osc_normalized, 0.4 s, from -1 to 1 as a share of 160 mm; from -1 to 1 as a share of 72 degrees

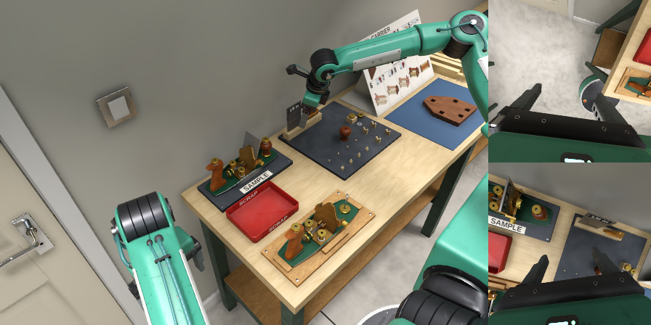R 684 -150 182, 28 -2 -96, 40 -90 14, 88. L 463 528 260, 0 0 -100, 0 -100 0, 110. Base. Camera 90 627 894, 56 -46 -69, -69 -72 -9

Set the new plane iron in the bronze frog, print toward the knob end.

[0.394, -0.258, 0.011, 0.106, -0.043, -0.316, -0.60, 0.000, 0.000, 0.000, 0.000, 0.000, 0.000, -1.00, 0.000, 0.000, 0.000]
